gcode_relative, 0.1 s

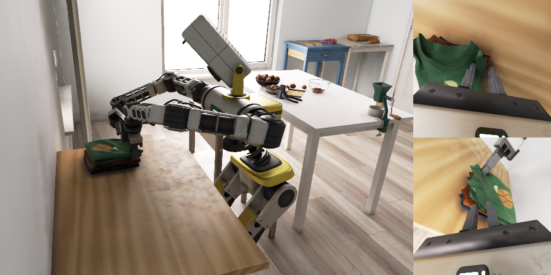R 374 -407 72, 20 91 -37, 61 18 77, 20. L 377 -216 61, -1 -22 -98, 7 97 -22, 29. Base. Camera 728 1042 710, -44 -80 -41, -88 47 3

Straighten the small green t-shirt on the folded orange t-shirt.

T1 G91 G1 X0.4 Y-3.4 Z1.4
T2 G91 G1 X0.0 Y0.0 Z0.0 A0.0 B0.0 C0.0 S28.6
